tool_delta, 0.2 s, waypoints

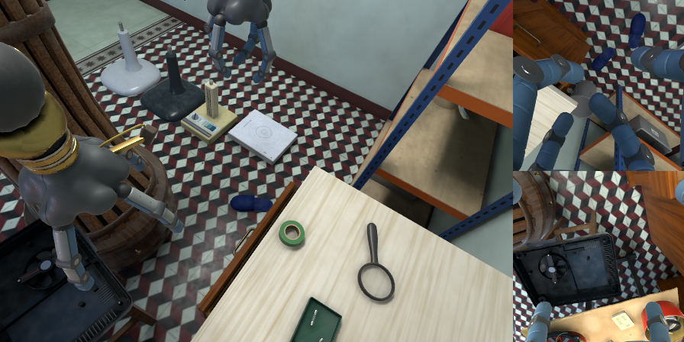R -203 461 208, 6 100 3, -14 4 -99, 195, tips 0 -110 179, 109 0 179, 0 109 179, -109 0 179. L -7 391 571, 0 99 -12, -77 8 64, 100, tips 0 59 179, 35 0 179, 0 -60 179, 0 0 160. Camera 808, 8 82 57, 100 -10 0

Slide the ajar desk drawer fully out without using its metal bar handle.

R500500500500500500500 L508482511505502483499t500500500i500500500m500500500r510500489
